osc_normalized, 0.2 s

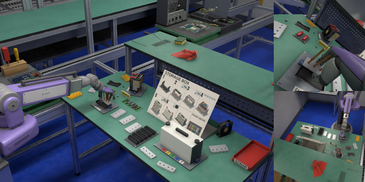R 691 -106 49, 1 3 -100, 96 -28 0, 33, tips 15 19 122, 21 67 123, 4 67 123, -12 94 120, -28 94 102. Base. Camera -650 -1228 1165, 72 47 -52, 55 -84 0

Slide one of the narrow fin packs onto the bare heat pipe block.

[0.000, 0.000, 0.000, 0.000, 0.000, 0.000, 0.20, 0.000, -0.007, 0.000, 0.000, 0.008, 0.000, 0.000, 0.014, 0.000, 0.000, 0.000, 0.000, 0.000, 0.000, 0.000, 0.000, 0.000, 0.000]
